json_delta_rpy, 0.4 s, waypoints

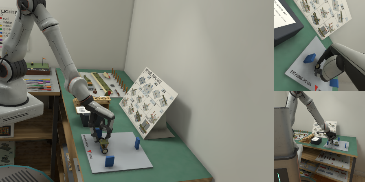R 257 -487 39, -18 -29 -94, 86 -50 -1, 12, tips 21 43 176, 22 89 178, 9 64 89, -15 60 80, -31 59 73. Base. Camera -599 -1291 793, 74 56 -38, 64 -75 16

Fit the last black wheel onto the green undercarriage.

{"arm": {"position": {"x": -3.1, "y": -2.7, "z": -2.3}, "rotation": {"roll": 0.0, "pitch": -0.1, "yaw": -0.1}, "grip": 0.00, "thumb": {"thumb_x": 1.1, "thumb_y": 14.3, "thumb_z": -3.7}, "index": {"index_x": 2.6, "index_y": -14.0, "index_z": -3.9}, "middle": {"middle_x": -0.1, "middle_y": -0.1, "middle_z": 0.3}, "ring": {"ring_x": -0.3, "ring_y": 0.0, "ring_z": 0.1}, "little": {"little_x": 0.8, "little_y": -0.4, "little_z": 0.7}}}
